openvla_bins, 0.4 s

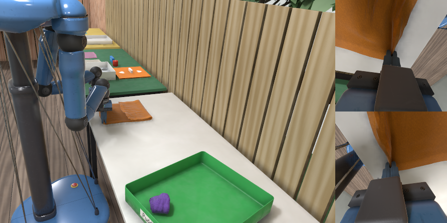R -375 54 1600, -7 90 43, 96 -6 28, 5. L -460 -43 1792, -6 90 43, -88 16 -45, 5. Base. Camera 1557, 7 -90 -43

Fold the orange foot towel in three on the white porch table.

144 94 117 145 129 122 1 144 94 117 137 136 118 0 128 128 128
